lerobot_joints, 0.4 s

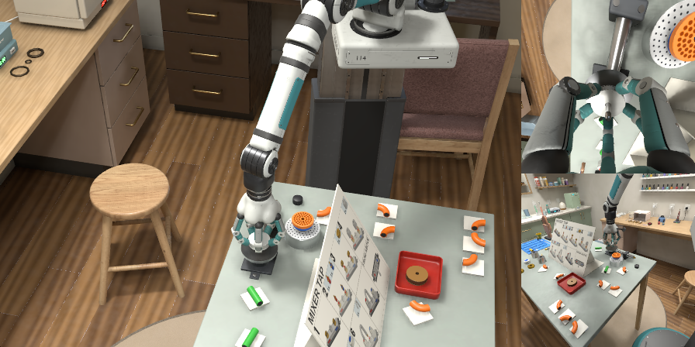R joints 33 64 75 1 42 -66, 582 -321 86, 0 0 -100, 84 54 0, 45, tips 0 -30 146, 31 -10 146, 18 25 146, -18 25 146, -30 -10 146. Torso joints 868. Base. Camera 1908 -345 1419, -76 2 -65, 2 100 0
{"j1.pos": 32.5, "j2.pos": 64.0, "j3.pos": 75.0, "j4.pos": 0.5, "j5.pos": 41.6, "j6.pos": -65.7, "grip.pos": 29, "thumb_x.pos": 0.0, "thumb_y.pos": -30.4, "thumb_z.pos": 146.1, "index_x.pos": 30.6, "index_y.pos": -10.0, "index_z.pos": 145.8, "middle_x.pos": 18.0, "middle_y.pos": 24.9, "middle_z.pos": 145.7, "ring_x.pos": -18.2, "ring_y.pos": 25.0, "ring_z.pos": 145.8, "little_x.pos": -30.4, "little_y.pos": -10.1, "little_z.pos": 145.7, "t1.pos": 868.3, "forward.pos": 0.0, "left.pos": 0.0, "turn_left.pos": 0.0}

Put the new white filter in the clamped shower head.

{"j1.pos": 32.5, "j2.pos": 67.1, "j3.pos": 73.1, "j4.pos": 0.5, "j5.pos": 40.3, "j6.pos": -65.7, "grip.pos": 19, "thumb_x.pos": 0.0, "thumb_y.pos": -22.3, "thumb_z.pos": 142.8, "index_x.pos": 18.6, "index_y.pos": -8.0, "index_z.pos": 141.8, "middle_x.pos": 10.9, "middle_y.pos": 17.0, "middle_z.pos": 141.8, "ring_x.pos": -11.1, "ring_y.pos": 15.9, "ring_z.pos": 141.4, "little_x.pos": -19.4, "little_y.pos": -9.0, "little_z.pos": 142.7, "t1.pos": 868.0, "forward.pos": -0.2, "left.pos": 0.0, "turn_left.pos": 0.0}
